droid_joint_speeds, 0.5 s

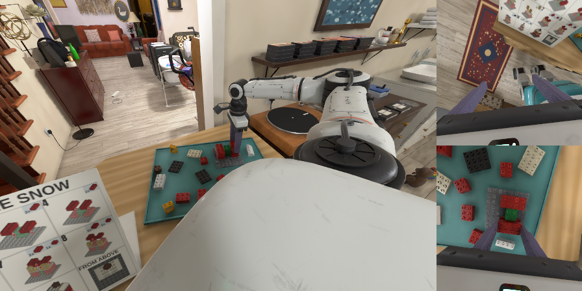R joints 76 96 -89 91 91 -78 -47, 326 -599 59, 0 0 -100, 66 -75 0, 62. L joints -2 128 45 119 -37 99 -130, 269 258 382, 0 0 -100, 0 -100 0, 128. Torso joints 373. Base. Head -60 40. Camera 112 -74 532, 38 -66 -65, -87 -50 0

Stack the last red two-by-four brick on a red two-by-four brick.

[-0.02, -0.02, -0.01, 0.00, 0.00, 0.03, 0.02, 0.59, 0.00, 0.00, 0.00, 0.00, 0.00, 0.00, 0.00, 0.00, 0.000, 0.000, 0.000, 0.000, 0.00, 0.00]
